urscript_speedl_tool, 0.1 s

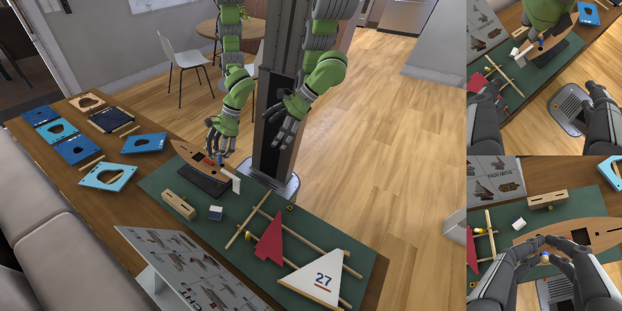R -63 539 561, -33 90 -27, -64 0 77, 0, tips 18 -4 146, 18 8 146, -18 14 146, -18 -13 146. L 134 468 603, -55 83 -3, -12 -4 99, 126, tips 18 74 147, 18 -74 147, -18 -74 147, -18 74 147. Base. Camera 1452, 0 70 72, 100 1 0

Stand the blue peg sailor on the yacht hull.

speedl(in_tool([-0.023, -0.002, 0.020, 0.01, 0.03, -0.04]), a=5) # right
rq_move(254) # right
set_thumb([0.000, 0.000, 0.000]) # right
set_index([0.000, 0.000, 0.000]) # right
set_middle([0.000, 0.000, 0.000]) # right
set_ring([0.000, 0.000, 0.000]) # right
speedl(in_tool([0.000, 0.000, 0.000, 0.00, 0.00, 0.00]), a=5) # left
rq_move(0) # left
set_thumb([0.000, 0.000, 0.000]) # left
set_index([0.000, 0.000, 0.000]) # left
set_middle([0.000, 0.000, 0.000]) # left
set_ring([0.000, 0.000, 0.000]) # left
set_base([0.000, 0.000, 0.00])
